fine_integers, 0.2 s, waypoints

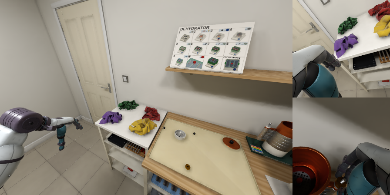R 759 -838 220, 3 -2 -100, 81 -59 4, 17, tips 15 40 152, 35 77 154, 8 77 154. L 418 551 211, 0 0 -100, -98 -18 0, 119, tips 21 14 152, 30 -130 154, 6 -130 154. Base. Camera 135 22 684, 86 22 -47, 25 -97 0
75884,-83807,22030,27750,14050,267,1694,1456,3955,15183,3471,7712,15422,829,7665,15380,41817,55115,21147,-24068,20135,41,11900,2139,1351,15194,2992,-12960,15360,576,-13011,15448,0,0,0

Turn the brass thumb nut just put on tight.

75927,-83706,22238,29232,10649,141,194,2760,6105,14540,3157,6594,15103,804,6714,14978,41816,55138,21150,-24066,20136,37,11900,2136,1351,15194,2992,-12957,15361,576,-13008,15449,1,4,2
